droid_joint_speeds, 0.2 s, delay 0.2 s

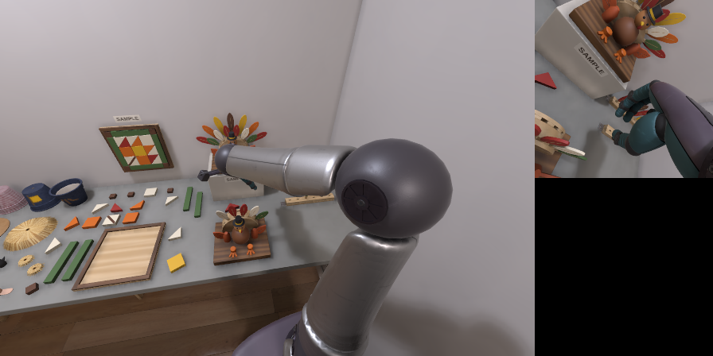R joints 34 12 52 106 -60 51 55, 534 -7 215, -1 -34 -94, 97 -22 7, 19, tips 15 30 124, 24 64 125, 6 64 125, -10 40 66, -22 39 59. Torso joints 545. Base. Head -20 40. Camera 21 125 681, 72 -26 -64, -34 -94 0

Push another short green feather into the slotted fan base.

[0.72, 0.20, 0.00, -0.17, 0.83, -0.47, -1.17, 0.80, 0.000, 0.000, 0.000, 0.000, 0.000, 0.000, 0.000, 0.000, 0.000, 0.000, 0.000, 0.000, 0.000, 0.000, 0.000, 0.000, 0.000, 0.000, 0.00, 0.00, 0.00]
